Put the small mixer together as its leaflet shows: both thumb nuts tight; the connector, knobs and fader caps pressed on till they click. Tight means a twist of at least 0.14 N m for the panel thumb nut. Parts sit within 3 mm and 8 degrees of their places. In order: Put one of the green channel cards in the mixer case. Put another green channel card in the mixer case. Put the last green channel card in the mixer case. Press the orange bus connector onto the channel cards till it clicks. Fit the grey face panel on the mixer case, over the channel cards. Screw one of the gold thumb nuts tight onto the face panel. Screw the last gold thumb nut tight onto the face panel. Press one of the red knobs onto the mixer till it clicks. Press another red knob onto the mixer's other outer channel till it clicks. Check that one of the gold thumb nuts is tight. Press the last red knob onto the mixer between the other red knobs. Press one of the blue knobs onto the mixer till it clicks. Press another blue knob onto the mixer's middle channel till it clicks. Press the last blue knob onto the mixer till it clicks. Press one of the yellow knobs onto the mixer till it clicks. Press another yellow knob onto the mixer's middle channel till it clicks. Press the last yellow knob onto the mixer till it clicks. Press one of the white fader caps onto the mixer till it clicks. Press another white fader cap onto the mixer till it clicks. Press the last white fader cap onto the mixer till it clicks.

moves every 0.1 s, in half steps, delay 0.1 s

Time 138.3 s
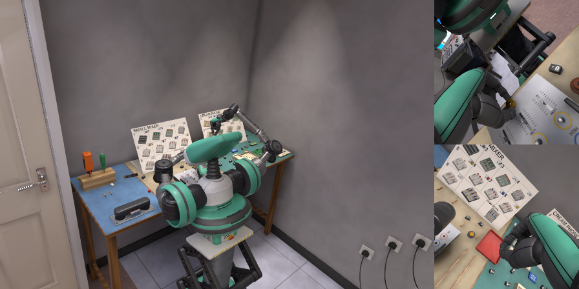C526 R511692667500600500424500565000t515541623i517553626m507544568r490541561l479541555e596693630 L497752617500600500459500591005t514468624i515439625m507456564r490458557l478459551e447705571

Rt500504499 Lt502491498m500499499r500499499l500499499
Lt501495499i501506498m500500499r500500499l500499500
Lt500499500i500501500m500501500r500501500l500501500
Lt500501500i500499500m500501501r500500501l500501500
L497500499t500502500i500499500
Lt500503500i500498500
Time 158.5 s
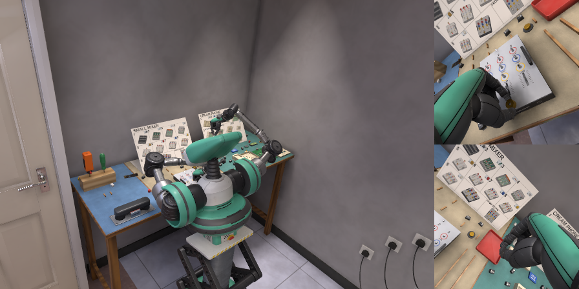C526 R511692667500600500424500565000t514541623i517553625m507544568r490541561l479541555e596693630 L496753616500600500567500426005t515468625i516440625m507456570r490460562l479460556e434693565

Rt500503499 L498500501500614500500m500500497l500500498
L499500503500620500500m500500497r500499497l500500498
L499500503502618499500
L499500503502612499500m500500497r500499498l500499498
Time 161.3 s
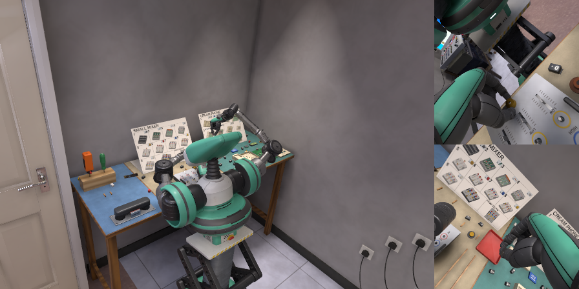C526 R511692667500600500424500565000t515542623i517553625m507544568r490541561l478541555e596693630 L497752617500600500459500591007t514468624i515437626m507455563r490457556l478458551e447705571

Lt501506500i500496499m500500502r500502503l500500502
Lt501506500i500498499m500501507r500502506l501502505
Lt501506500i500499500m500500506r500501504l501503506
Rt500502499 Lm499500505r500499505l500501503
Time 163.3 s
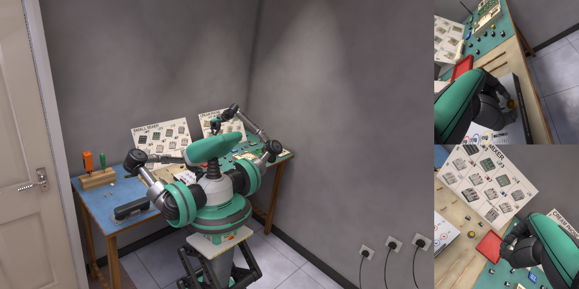C526 R511692667500600500424500565000t514541623i517553625m507544568r490541561l479541555e596693630 L496753617499600500444500417012t515473624i515434626m506457574r490460566l478461560e417679548

L498500501500394500500
L500500500500384500500
L503500498501382502500
Rt501504499 L503500498501384502500e578538566
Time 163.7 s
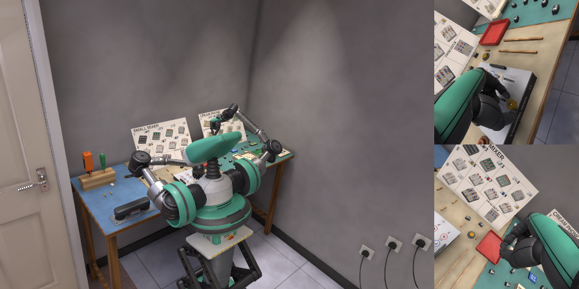C526 R511692667500600500424500565000t514541623i517553625m507544568r490541561l479541555e596692630 L496753617501600500512500401013t515473625i515433626m506457574r490460566l478461560e423685555

L501500497498402501500e565562556
L498502497497428499500
L498500497497458502500
hold
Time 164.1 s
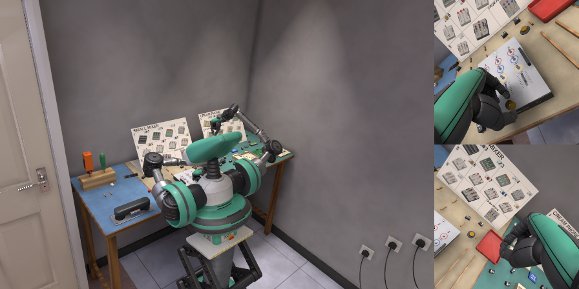C526 R511693667500600500424500565000t515542623i517553625m507544568r490541561l479541555e596693630 L496753617501600501571500429013t515473625i515433626m506457574r490460566l478461560e435693565

L502500496498496501500
Li500501500
Rt500503499
Lt500496500i500504500
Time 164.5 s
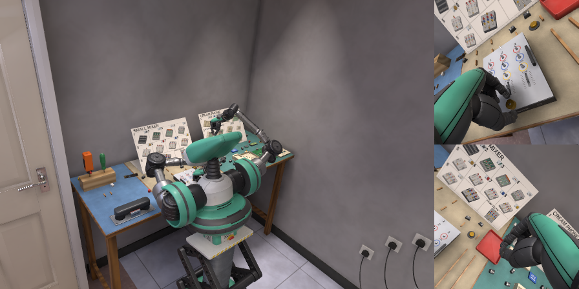C526 R511692667500600500424500565000t515542623i517553625m507544568r490541561l479541555e596693630 L496753616500600500576500435013t515473625i515433626m506457574r490460566l478461560e437693567

Lt500494500i500506500
Lt500494500i500506500
Lt500497500i501507500
Lt500500499i501507500
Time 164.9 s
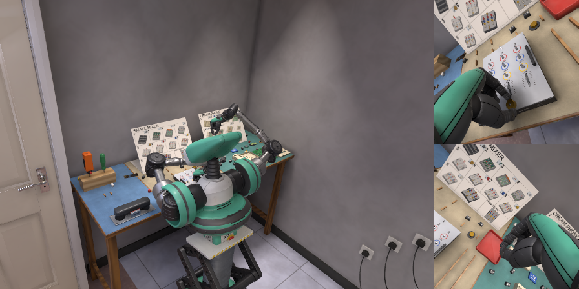C526 R511692667500600500424500565000t515542623i517553625m507544568r490541561l478541555e596693630 L496753616500600500576500435007t515469625i515437626m506457574r490460566l478461560e437693567

Li501508499
Lt501493499i501506498m500500499l501500499
L500502500500500500500t501488497i501509496m500500497r500500498l501499498
L502502499500502500500t501484496i502512495r500500497l501500497
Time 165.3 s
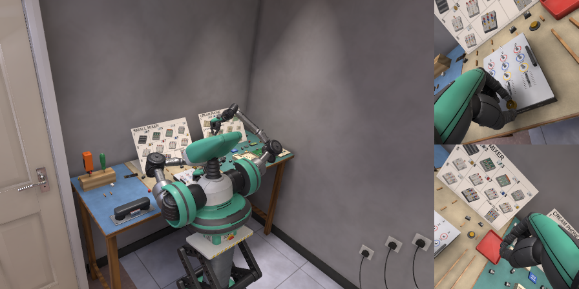C526 R511692667500600500424500565000t515542623i517553625m507544568r490541561l479541555e596693630 L496753616500600500576500435006t515470625i516441626m506457574r490460566l479461560e437693567

L500500500500516500500m500500497r500500497l501500497
L500500500500534500500m500500497r500500497
L499500503500564500500t501487496m500500497r500500497l501500497e447514473
L499500503500592500500m500500497r500500497
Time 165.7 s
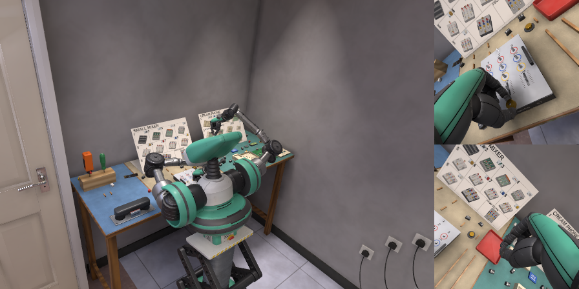C526 R511692667500600500424500565000t515542623i517553625m507544568r490541561l478541555e596693630 L496753616500600500569500427004t515468625i516441626m506456570r490460562l479461556e435693565

L499500503500612500500
L498500501500618500500m500500497r500499497l500500498
L500500500500618500500
L500502500502614499500m500500497r500499498l500499498
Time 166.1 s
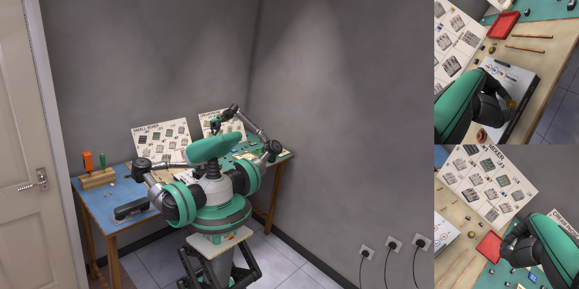C526 R511692667500600500424500565000t515542623i517553625m507544568r490541561l479541555e596693630 L496753617499600499495499400004t516468625i516441626m507456567r490460559l479461553e416697553

L501502502501608497500
Rt500502499 L500502500499602498500m500499497r500499499l500499499
L500502500499598498500
L498502501499600498500
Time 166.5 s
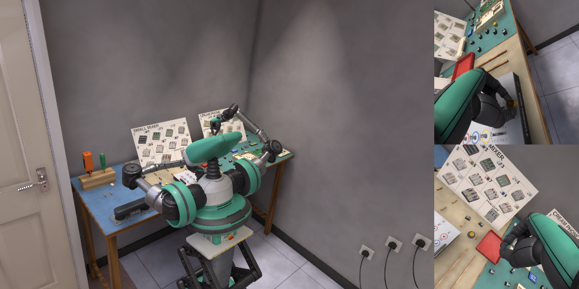C526 R511692667500600500424500565000t514542623i517553625m507544568r490541561l479541555e596693630 L496753617499600500435499424004t516468624i516440626m507456564r490459557l479460552e412701548

L500502500499602498500i502513496r499499499l500499499
L500504500498610501500e548538548
L502504499498618501500e565518560
L502504499498622501500
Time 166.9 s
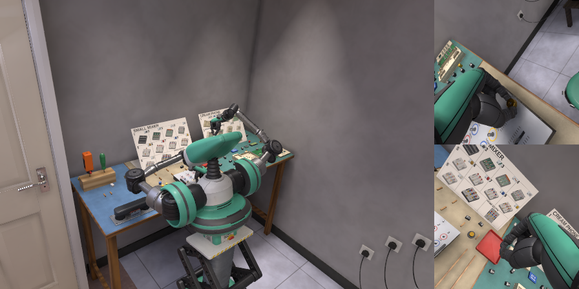C526 R511692667500600500424500565000t514541623i517553625m507544568r490541561l479541555e596693630 L496752617499600501401500484004t517467624i515439626m507455563r490458556l478459551e417710553

L501504497498622501500t498489497r500499499e596488567
L501504497497620502500e604464561
L501502497497612502500
L500502500498588501500e583480537
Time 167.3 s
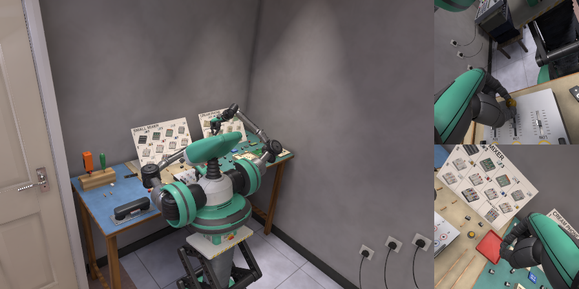C526 R511692667500600500424500565000t514541623i517553625m507544568r490541561l479541555e596692630 L497752617500600501422500563004t516466624i515439626m507455563r490457556l478459551e434707566

L500502500498560501500
Rt500503499 L499502498499530503500
L499502498499512503500
Rt501503499
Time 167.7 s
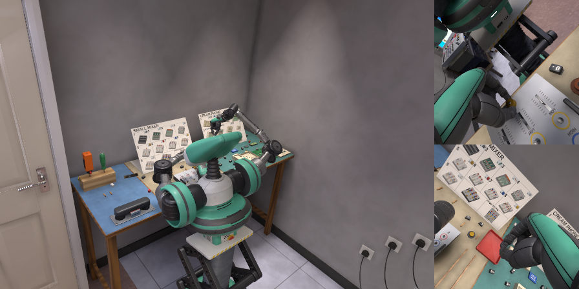C526 R511692667500600500424500565000t514541623i517553625m507544568r490541561l479541555e596693630 L497752617501600501458500591004t516466624i515439626m507455563r490457556l478459551e446705571

hold
hold
Lt499494499i502508498
Lt500499500i500501500
Lt500501500i500499500
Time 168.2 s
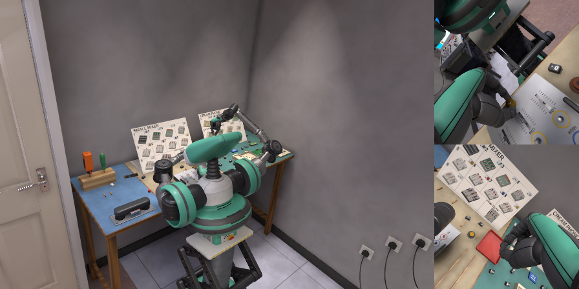C526 R511692667500600500424500565000t515542623i517553625m507544568r490541561l479541555e596693630 L497752617500600501459499591004t516467624i515439626m507455563r490457556l478459551e447705571

Lt500502500i499499500
Lt500503500i500498500
Lt500504500i500498499
Lt500508500i500494499m500500502r500501502l500500502
Lt500509500i500496499m500501507r500502506l500501503
